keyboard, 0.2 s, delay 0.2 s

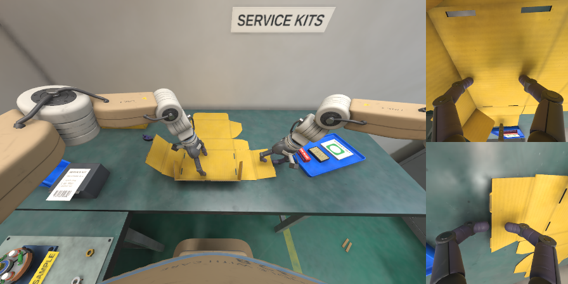R 240 519 346, -25 96 12, -97 -26 1, 25, tips 0 -21 130, 0 20 131. L -36 514 342, 31 95 0, 2 0 100, 84, tips 0 49 146, 0 -52 145. Base. Head 0 48. Camera 1332, 0 75 67, 100 0 0

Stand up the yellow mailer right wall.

R> a7 r12 j4 L> x1
